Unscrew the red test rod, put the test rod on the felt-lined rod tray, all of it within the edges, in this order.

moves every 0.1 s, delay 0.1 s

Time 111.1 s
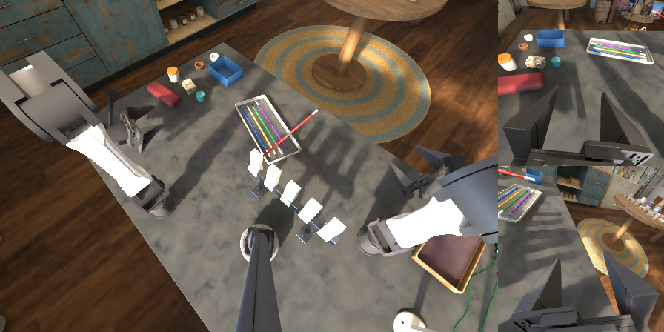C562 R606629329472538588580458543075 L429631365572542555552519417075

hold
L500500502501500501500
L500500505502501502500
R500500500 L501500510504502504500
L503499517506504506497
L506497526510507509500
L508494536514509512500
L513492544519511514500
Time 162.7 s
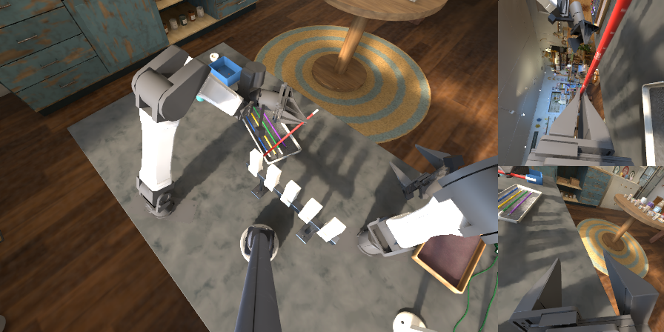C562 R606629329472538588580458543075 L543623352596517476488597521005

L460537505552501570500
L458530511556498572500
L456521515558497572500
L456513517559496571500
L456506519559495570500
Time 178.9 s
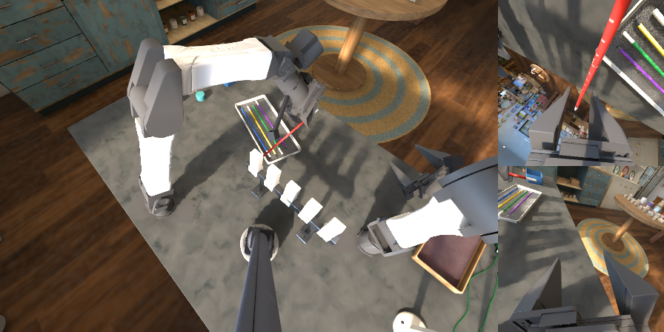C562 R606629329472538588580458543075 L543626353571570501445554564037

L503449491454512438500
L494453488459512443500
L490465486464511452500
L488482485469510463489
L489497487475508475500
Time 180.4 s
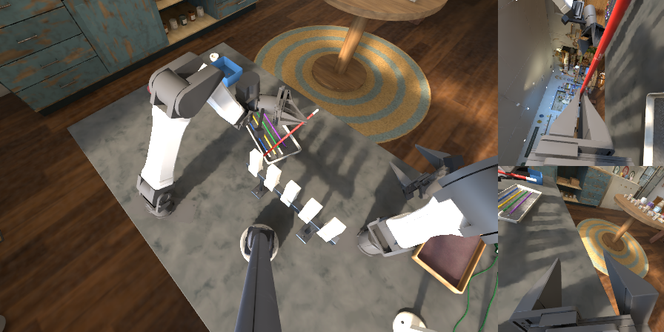C562 R606629329472538588580458543075 L542623352597500474502600507005

L470549492538504558500
L464544498546503565500
L460537505552500569500
L459524508557501570500
L460511511561502569500
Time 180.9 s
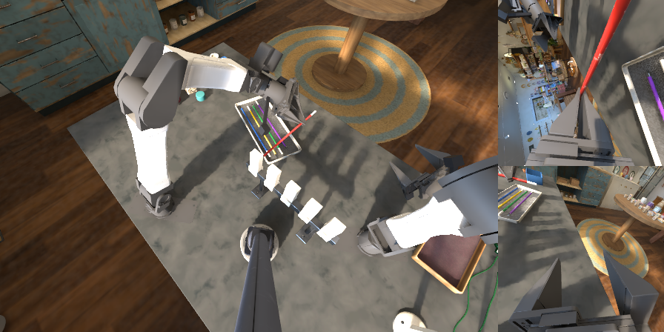C562 R606629329472538588580458543075 L542626354582556489455576547005

L460503513562502568500
L460498514560500568500
L462500516558497568500
L465499518556496567500
L473496517553497563500
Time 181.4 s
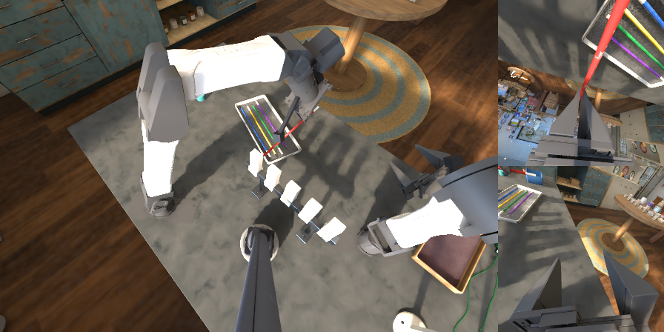C562 R606629329472538588580458543075 L542623355536584541432493573005

L483493515549499556500
L492494514539500543500
L497496511527501530500
L497497509515500517500
L496496508507500508500
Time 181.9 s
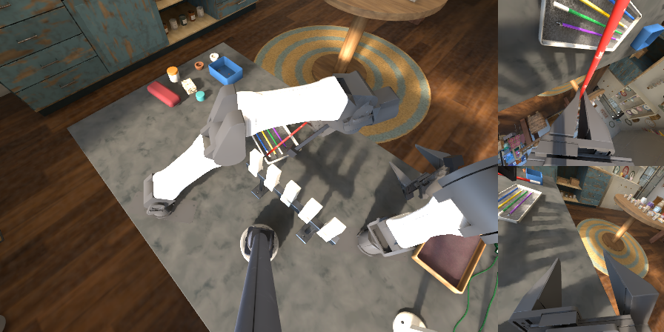C562 R606629329472538588580458543075 L545625356500565576450434556005

L495495506503500504500
hold
hold
L495498507501497499500
L493500511500493494500
L490501519498485487500
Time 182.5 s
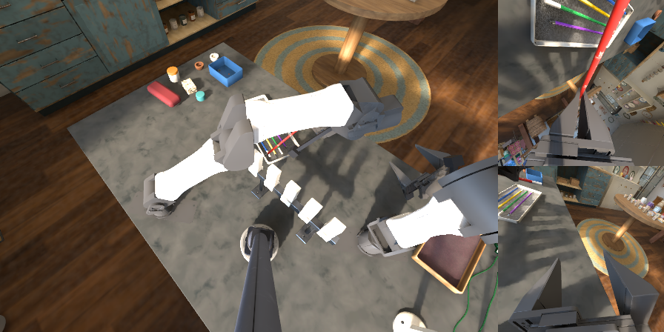C562 R606629329472538588580458543075 L544625357498563577451432554005

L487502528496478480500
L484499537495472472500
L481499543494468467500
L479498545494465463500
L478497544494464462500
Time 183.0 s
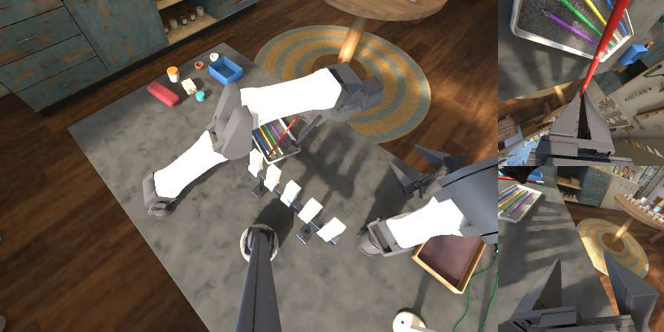C562 R606629329472538588580458543075 L536630371488569572424447538005

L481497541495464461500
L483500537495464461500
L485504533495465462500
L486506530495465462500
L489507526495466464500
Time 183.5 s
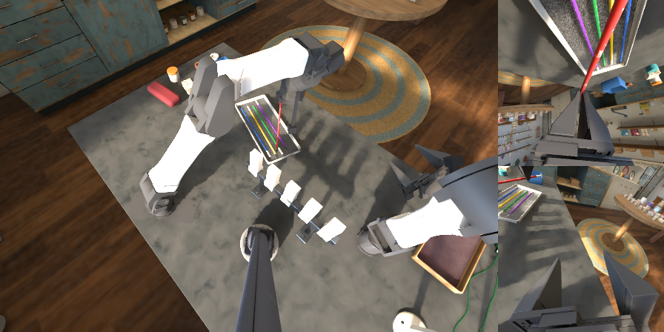C562 R606629329472538588580458543075 L525634386485578561402480503005

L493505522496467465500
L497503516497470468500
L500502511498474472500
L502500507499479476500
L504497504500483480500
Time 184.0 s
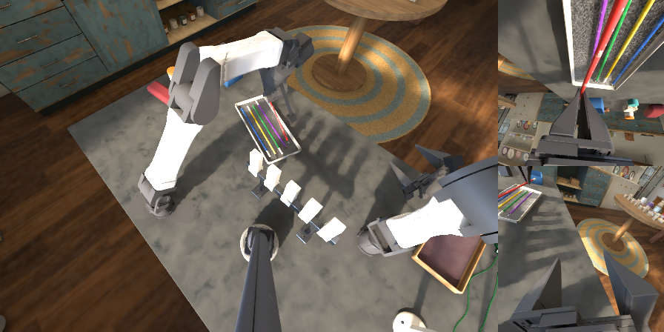C562 R606629329472538588580458543075 L518641392488585552405505469005

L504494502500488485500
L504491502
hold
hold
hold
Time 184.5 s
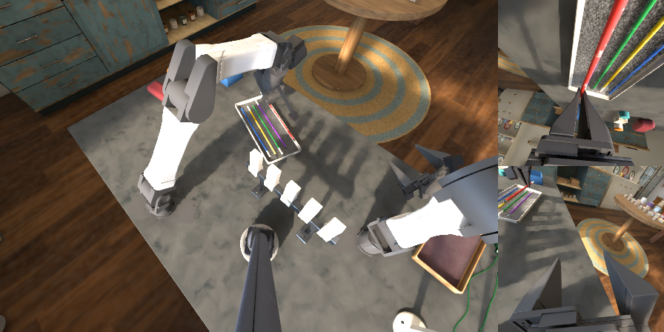C562 R606629329472538588580458543075 L518643392490587549409512461005

L507492507506498493500
L511498512508498491500
L512507513510498491500
L512515514510499492500
L510518512
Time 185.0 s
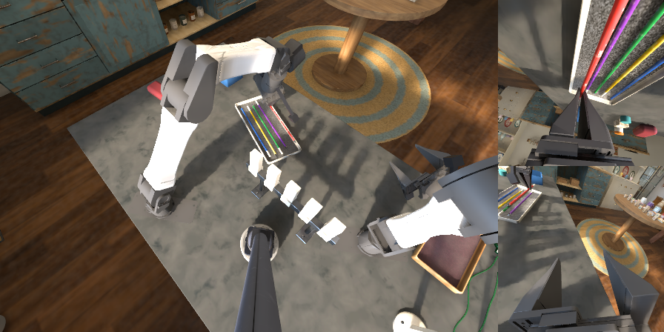C562 R606629329472538588580458543075 L519648392493586551409516461005

L508517510
L507513509507499495500
L505511507505499497500
L503508506
L501510504
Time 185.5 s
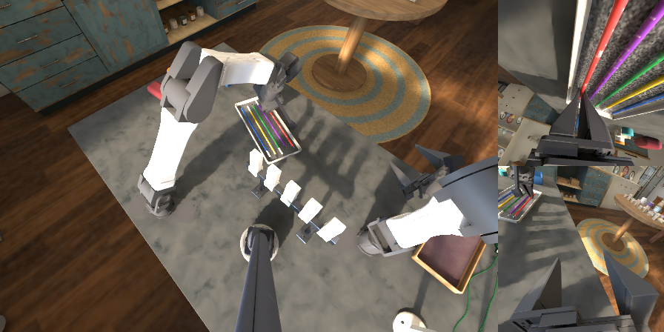C562 R606629329472538588580458543075 L520654394495584555410520461005

L500510501
L500510501501499500500
hold
hold
L500500500500500500500
hold
hold
hold
L500500500
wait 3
L500500500500500500510
L500500500500500500508
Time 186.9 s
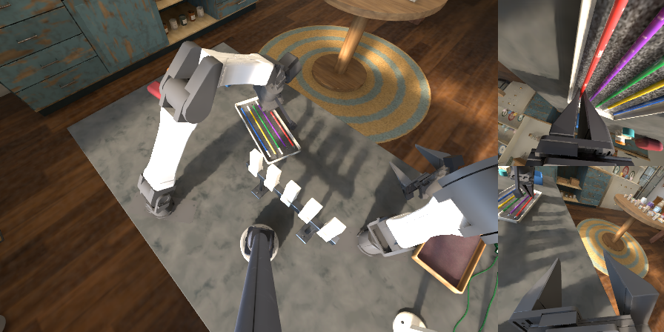C562 R606629329472538588580458543075 L521654394496583556410521462009

hold
L496500497498500502500
L492498494497499504500
L491489493
L490476493497499504500
L492461490498498503500
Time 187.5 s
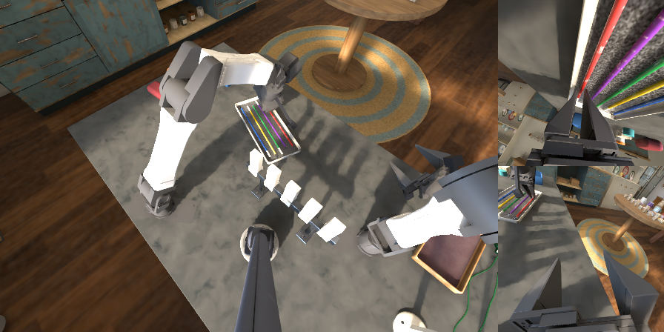C562 R606629329472538588580458543075 L520654393495584555410519461013

L496446485500498501532
L499439481
L501437477502499499540
L504443480503499498531
L504452485503499498500
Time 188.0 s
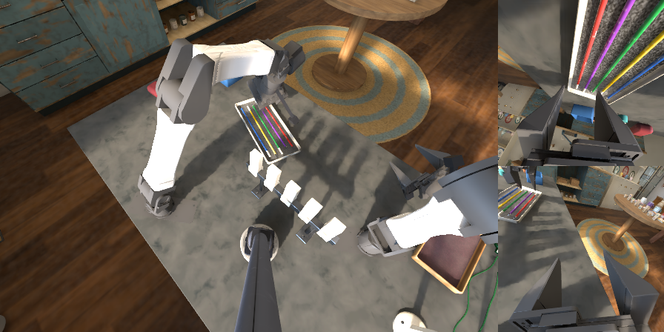C562 R606629329472538588580458543075 L520640388494584553410518461074

L501465491503499498500
hold
L497482497
hold
hold
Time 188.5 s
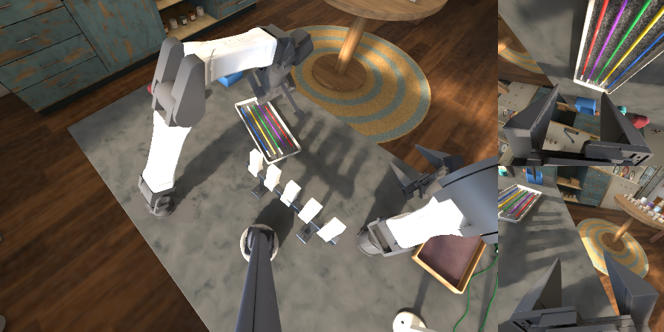C562 R606629329472538588580458543075 L521634385495584554410519462075

hold
hold
hold
hold
hold
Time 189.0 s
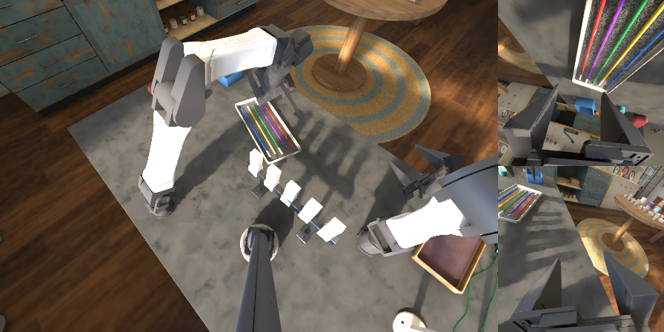C562 R606629329472538588580458543075 L521634385494584553410518461075

hold
hold
hold
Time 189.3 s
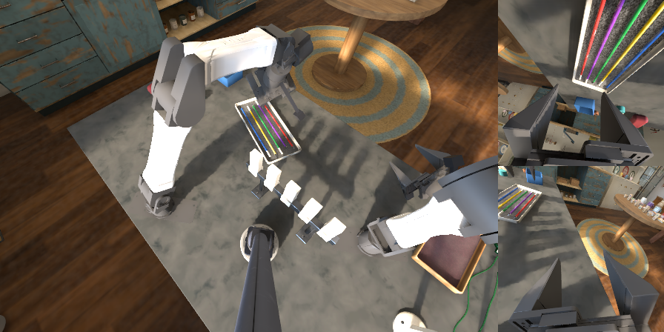C562 R606629329472538588580458543075 L521634385494584553410518461075

hold
hold
hold
hold
hold
hold
hold
hold
hold
hold
L500484501
done
